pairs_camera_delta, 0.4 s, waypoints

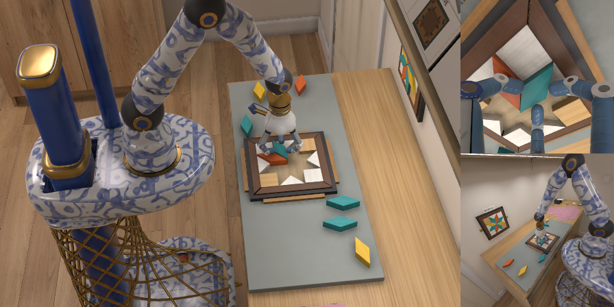R 147 -13 1946, 8 71 70, 89 -36 27, 35, tips 0 -28 133, 21 13 132, -21 13 133. Base. Camera 2230, -7 -70 -71

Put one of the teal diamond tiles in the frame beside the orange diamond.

position x=+0 y=+0 z=+0 grip=+3 thumb thumb_x=+0 thumb_y=-2 thumb_z=+0 index index_x=+1 index_y=+1 index_z=+0 middle middle_x=-1 middle_y=+1 middle_z=+0 | base forward=+0 left=+0 turn_left=+0.0
